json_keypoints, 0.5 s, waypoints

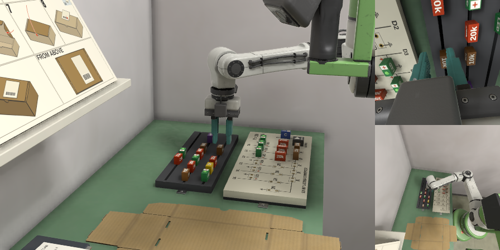R 705 -292 50, 0 0 -100, 100 5 0, 29. Base. Camera 439 1061 530, 25 -92 -30, -96 -26 0
{"arm": {"points": [705.2, -292.5, 170.1, 680.5, -293.5, 50.2, 729.0, -291.1, 50.1]}, "base": [0.0, 0.0, 0.000]}

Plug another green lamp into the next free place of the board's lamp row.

{"arm": {"points": [808.4, -264.7, 164.4, 783.6, -267.1, 44.6, 832.1, -262.8, 44.3]}}
